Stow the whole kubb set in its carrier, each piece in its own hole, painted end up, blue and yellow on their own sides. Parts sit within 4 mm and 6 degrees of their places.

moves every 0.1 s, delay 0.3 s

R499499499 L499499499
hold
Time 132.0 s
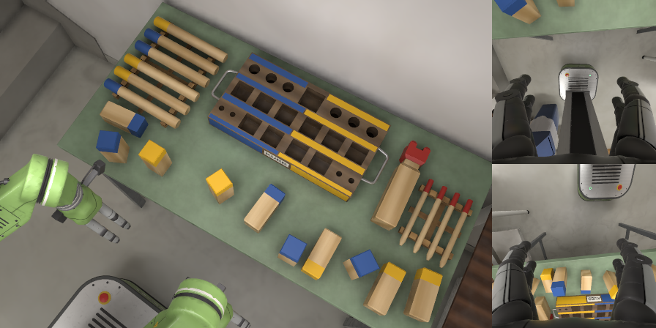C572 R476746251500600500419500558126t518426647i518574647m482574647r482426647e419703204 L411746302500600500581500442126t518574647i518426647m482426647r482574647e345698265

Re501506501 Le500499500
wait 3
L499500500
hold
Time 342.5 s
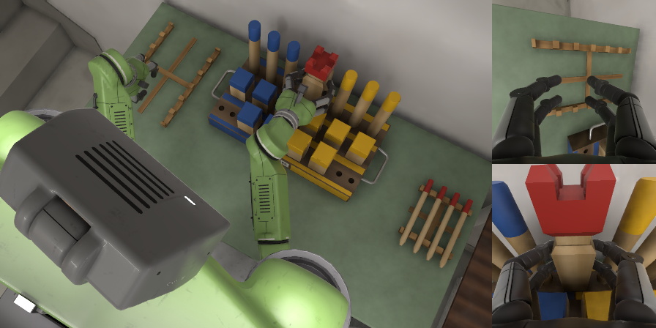C572 R536759386550536579585499447050t518467646i518533646m482533646r482467646e509744260 L424775399503591541551463578038t518527647i518473647m482473647r482527646e424748302

R499504498
hold
R500500499
R500500499
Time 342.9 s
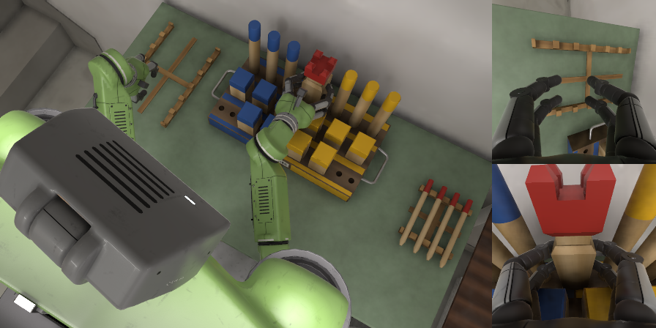C572 R536764386550535579585499447050t518467646i518533646m482533646r482467646e509745260 L424775399503591541551463578038t518527647i518473647m482473647r482527646e424748302

hold
R500501498t500517496i500475494m500475493r500525493
Rt500506499i500491499m500491499r500509499
Rt500499500i500501500m500501500r500499500
Rt500499500m500501500r500499500
Rt500498500i500501500m500501500r500499500
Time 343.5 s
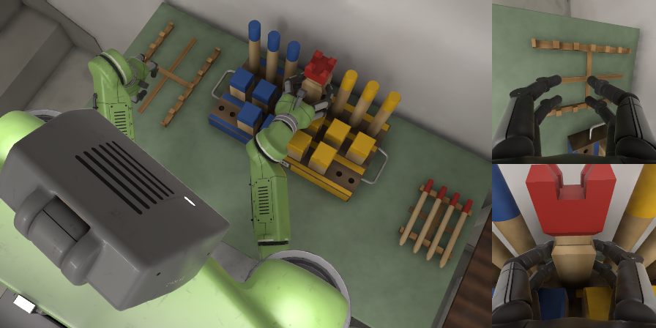C572 R537764386549535579585500447050t518467646i518533646m482533646r482467646e509745260 L424775399503591541551463578038t518527647i518473647m482473647r482527646e424748302

R500500499t500498500i500501500m500501500r500498500
Rt500495500i500504500m500505500r500495500
Rt500496500i500505500r500495500
Ri500504500r500497500
Ri500502500
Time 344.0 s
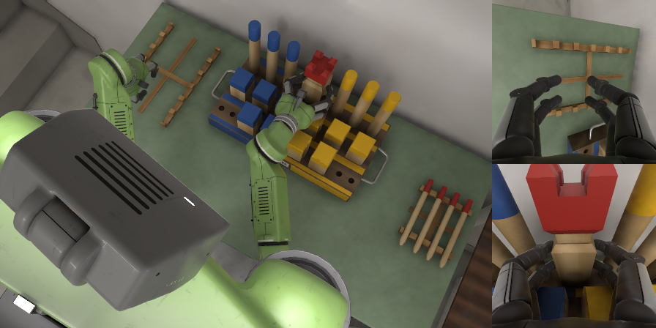C572 R537764386549536579585499447056t518464646i518536646m482536646r482464646e509745260 L424776399503591541551463578038t518527647i518473647m482473647r482527646e424748303

R499498498
R495493492
R491486485
R487479477
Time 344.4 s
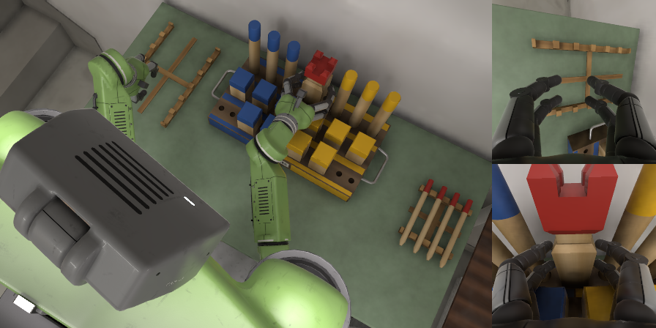C572 R536764386550535579585499447064t518460646i518540646m482540646r482460646e509745260 L423775399503591541551463578038t518527647i518473647m482473647r482527646e424748303

R487474471499500501500
R497472464494503503500
R511471460488506505500
R530478464483507507500
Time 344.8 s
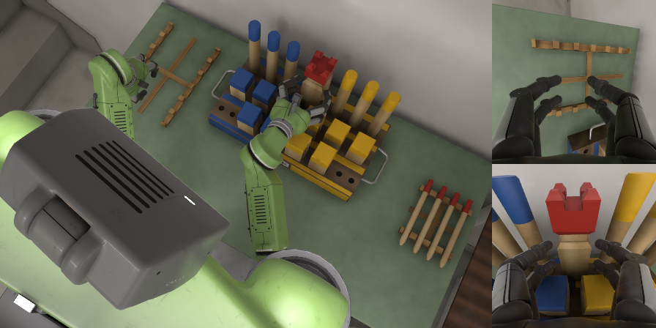C572 R532756378549536579585500447064t518460646i518540646m482540646r482460646e510744252 L423776399503591541551463578038t518527647i518473647m482473647r482527646e424748303

R545487470479508508500
R553496475478507509500
R556501477478505510500
R558505477480504510500
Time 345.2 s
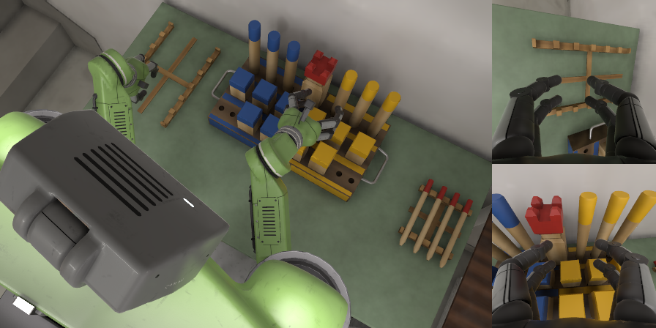C572 R542748363551557565580495441064t518460646i518540646m482540646r482460646e510739250 L423775399503591541551463578038t518527647i518473647m482473647r482527646e424748303

R557509476481503510500
R556513475482501511500
R556515475483500511500
R555517475484499512500
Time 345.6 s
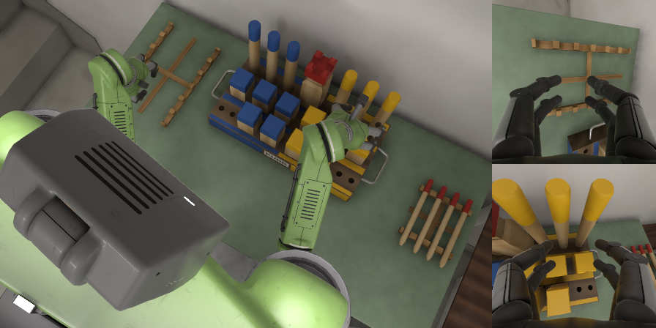C572 R563750354546577545578489439064t518460646i518540646m482540646r482460646e512735258 L424776399503591541551463578038t518527647i518473647m482473647r482527646e424748303

R553520476485498512500
R552523475486497513500
R551526474487497514500
R547527474488498514500
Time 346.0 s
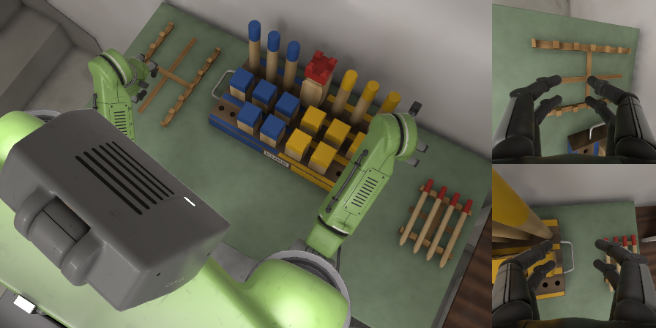C572 R586758344531592524581488443064t518460646i518540646m482540646r482460646e522729269 L424775399503591541551463578038t518527647i518473647m482473647r482527646e424748303

R542529476490498513500
R531530479492498510500
R521530485494498507500
R510528492497499504500
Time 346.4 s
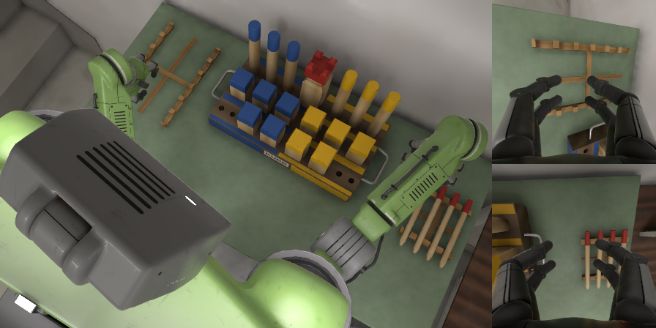C572 R608771332507600505586497448064t518460646i518540646m482540646r482460646e545720280 L424775399503591541551463578038t518527647i518473647m482473647r482527646e424748302

R502522497e504510502 Le500499501
R498513499
hold
hold
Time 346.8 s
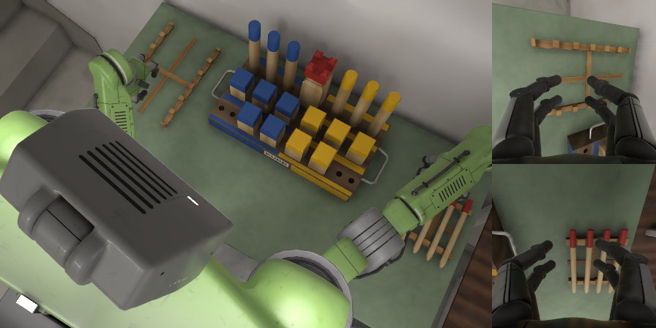C572 R614783328499600500587501450064t518460646i518540646m482540646r482460646e552720282 L424775399503591541551463578038t518527647i518473647m482473647r482527646e424747302

R499500500
Rt500503500i500497500m500497500r500503500
Rt500508500i500492500m500492500r500508500
Rt500512500i500488500m500488500r500512500
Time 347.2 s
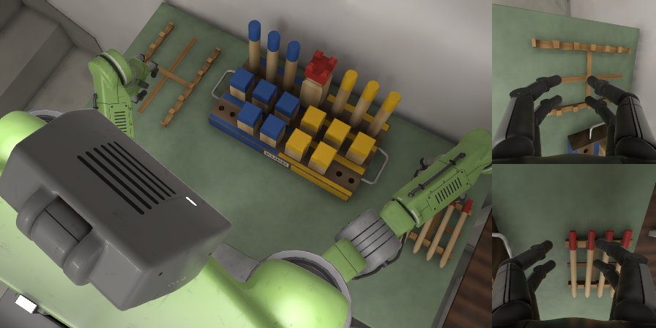C572 R614784328500600500587500450064t518460646i518540646m482540646r482460646e552721282 L424775399503591541551463578038t518527647i518473647m482473647r482527646e424747302

Rt500512500i500488500m500488500r500512500
Rt500511500i500488500m500488500r500512500
Rt500501500i500498500m500498500r500502500
Rt500506498i500490497m500490497r500510497
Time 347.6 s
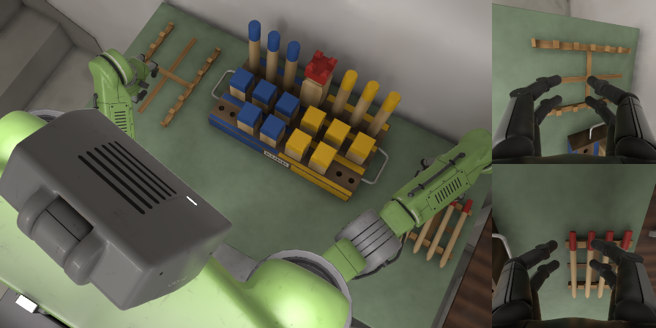C572 R614784328500600500587500450045t518470646i518531647m482531647r482469647e552722282 L424775399503591541551463578038t518527647i518473647m482473647r482527646e424747302

Rt500502500i500498500m500498500r500502500
Rt500503501i500496501m500496501r500504501
Rt500502501i500498501m500498501
Rt500508497i500488496m500488496r500512496
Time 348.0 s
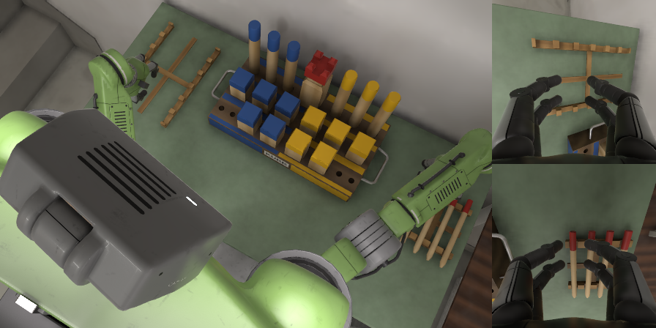C572 R614784328500600500587500450026t518479645i518521645m482521645r482480645e552722282 L424775399503591541551463578038t518527647i518473647m482473647r482527646e424747302

Rt500502500i500499500m500499500r500501500
Rt500499501
hold
Rm500502501
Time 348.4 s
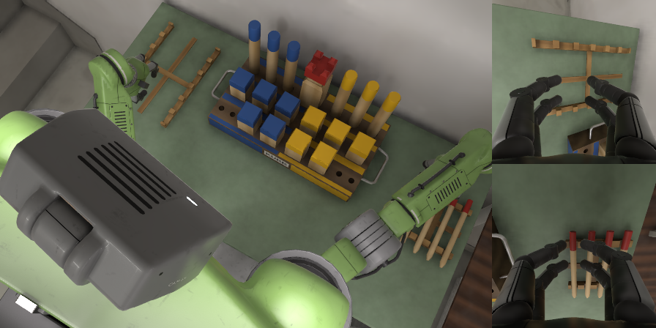C572 R614784328500600500587500450015t518484645i518514645m482514645r482486645e552722282 L424775399503591541551463578038t518527647i518473647m482473647r482527646e424747302

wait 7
R499500500
R499507500
R498514499500501499500
R498519499
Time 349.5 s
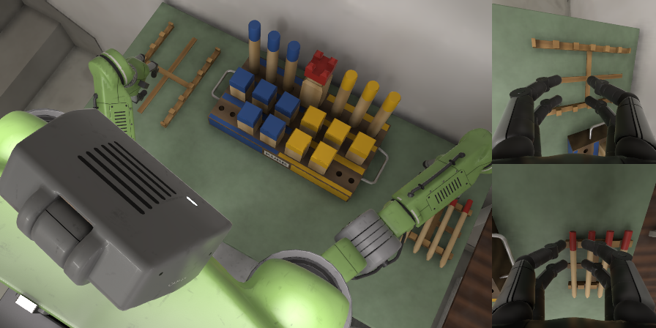C572 R614784328500600500587500450022t518481647i518519646m482519647r482481647e552722282 L424775399503591541551463578038t518527647i518473647m482473647r482527646e424747302

R498521500
R498517500
R498512499
R499505499
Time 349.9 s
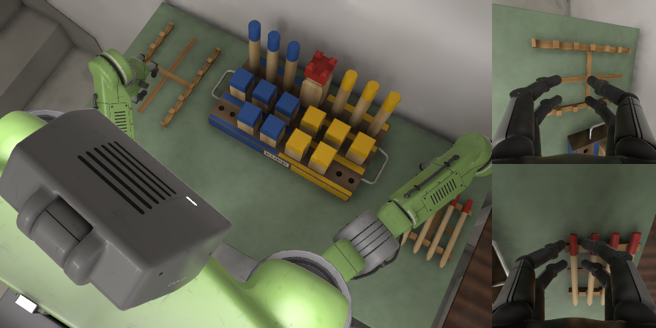C572 R613792328500600500586500449022t518481647i518519646m482519647r482481647e551724282 L424775399503591541551463578038t518527647i518473647m482473647r482527646e424747302

hold
hold
hold
hold
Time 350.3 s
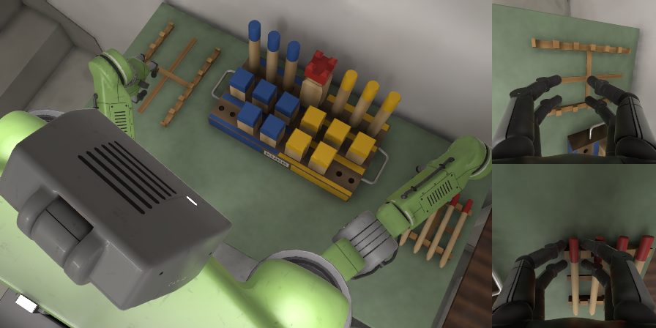C572 R613795328501600500586500449022t518481647i518519646m482519647r482481647e551725282 L424775399503591541551463578038t518527647i518473647m482473647r482527646e424747302

hold
R499500500
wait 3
Rt500505500i500495500m500495500r500505500
hold
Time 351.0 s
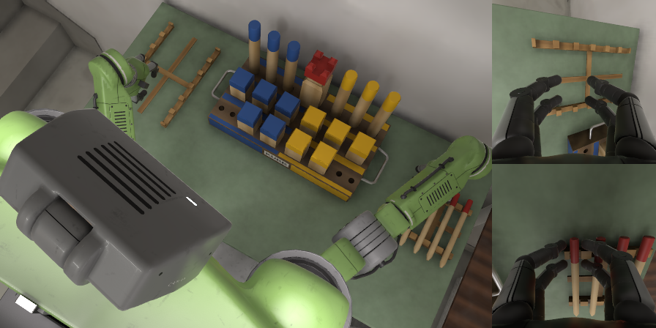C572 R613795328501600500586499449022t518481647i518519646m482519647r482481647e551725282 L424775399503591541551463578038t518527647i518473647m482473647r482527646e424747302

Rt500505500i500495500m500495500r500505500
R499499499t500505500i500495500m500495500r500505500
Rt500505500i500495500m500494500r500505500
Rt500501499i500498499m500497499r500502499
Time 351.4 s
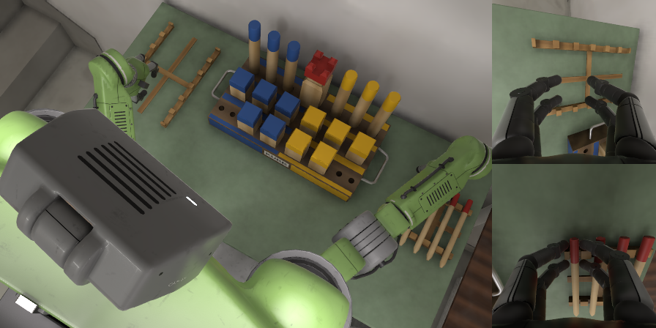C572 R613796328501600500586500449014t518485647i518515647m482515647r482485647e551725282 L424775399503591541551463578038t518527647i518473647m482473647r482527646e424747302

Rt500509495i500485493m500485493r500514493
Rt500518490i500474486m500473485r500526486
Rt500524487i500468481m500467480r500533480
Rt500522488r500532481
R499494499
R499485499r500531482
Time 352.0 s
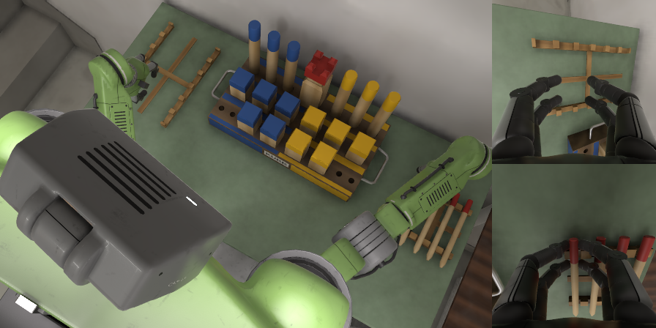C572 R613796328501600500586500449008t518488646i518512646m482512646r482488646e551725282 L424775399503591541551463578038t518527647i518473647m482473647r482527646e424747302

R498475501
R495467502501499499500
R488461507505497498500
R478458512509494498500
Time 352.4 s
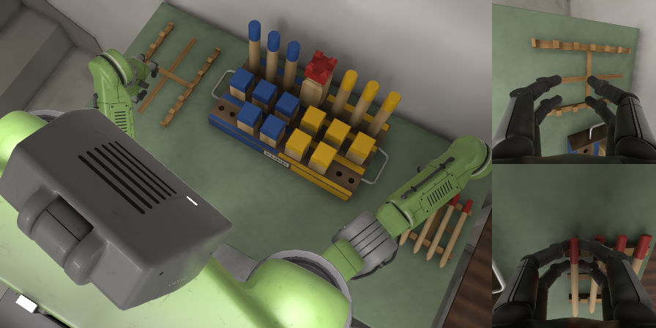C572 R613793328501600500586500449008t518489646i518512646m482512646r482489646e551725282 L424775399503591541551463578038t518527647i518473647m482473647r482527646e424747302

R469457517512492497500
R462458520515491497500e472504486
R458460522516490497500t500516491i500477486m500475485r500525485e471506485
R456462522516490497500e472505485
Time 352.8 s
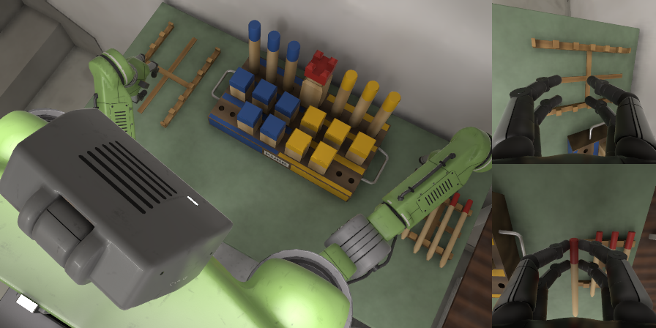C572 R608778331503600507588500453008t518489646i518512646m482512646r482489646e545722279 L424775399503591541551463578038t518527647i518473647m482473647r482527646e424747302

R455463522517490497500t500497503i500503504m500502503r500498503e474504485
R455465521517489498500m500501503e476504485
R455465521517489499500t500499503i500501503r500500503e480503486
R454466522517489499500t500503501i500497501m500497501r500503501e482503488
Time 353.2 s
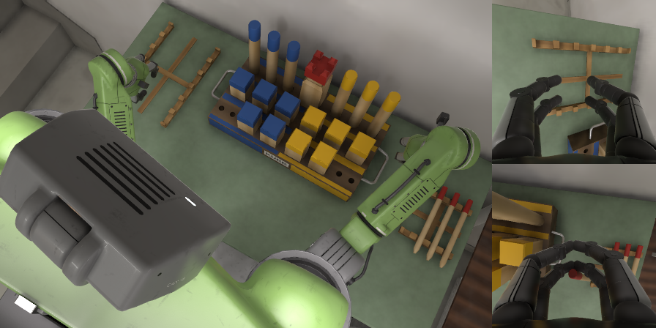C572 R589759342507594533595504468000t518495643i518505643m482505644r482495643e530725271 L424775399503591541551463578038t518527647i518473647m482473647r482527646e424747302

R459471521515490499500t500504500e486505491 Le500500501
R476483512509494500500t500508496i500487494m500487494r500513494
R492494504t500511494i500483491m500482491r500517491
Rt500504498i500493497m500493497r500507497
